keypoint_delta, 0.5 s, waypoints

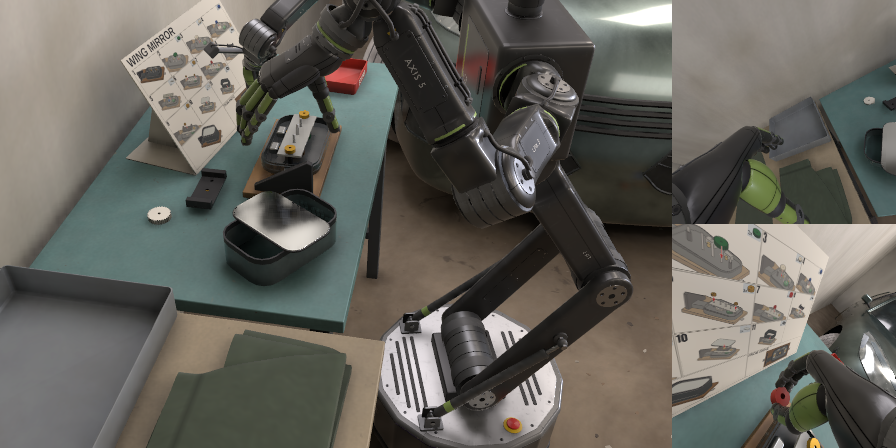R -188 857 1526, 2 100 0, -16 1 99, 19, tips 15 30 124, 23 63 125, 7 64 125, -10 43 56, -22 42 51. L -57 519 842, 0 100 0, 100 0 8, 96, tips 15 12 123, 21 -106 124, 4 -106 125, -13 -107 122, -28 -104 102. Base. Camera 1791, 1 63 77, 100 -1 0

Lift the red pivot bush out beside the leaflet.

R499578502496500514501499486t501515496i499494499m499492497r500500500l501499500 L500500500501500500501500500 B500500500
